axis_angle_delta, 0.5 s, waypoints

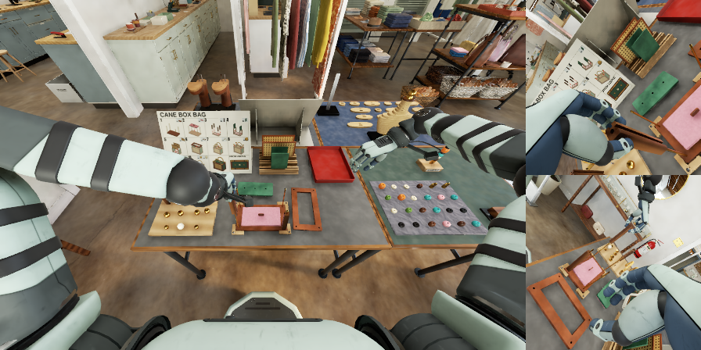R 515 -324 248, -3 17 -99, -14 98 17, 30, tips 13 18 104, 20 61 105, 5 61 106, -8 33 55. L 417 96 237, 1 -2 -100, -100 1 -1, 14, tips 12 -26 104, 19 -52 105, 5 -52 105, -8 -36 47. Base. Head 0 50. Camera 131 -1 679, 64 0 -77, 0 -100 0

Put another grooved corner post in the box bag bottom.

right position: 0.0 -0.1 0.0; rotation: 0.06 -0.29 -0.96 0.2; gripper: 2.9; thumb: 0.0 0.0 0.0; index: 0.0 0.0 0.0; middle: 0.0 0.0 0.0; ring: 0.0 0.0 0.0
left position: 0.0 0.0 -4.5; gripper: 0.1; thumb: 0.1 -1.0 -0.3; index: -0.1 0.7 -0.2; middle: 0.0 0.5 -0.2; ring: 0.0 0.0 0.0
base: 0.0 0.0 0.0
head: 0.1 0.0
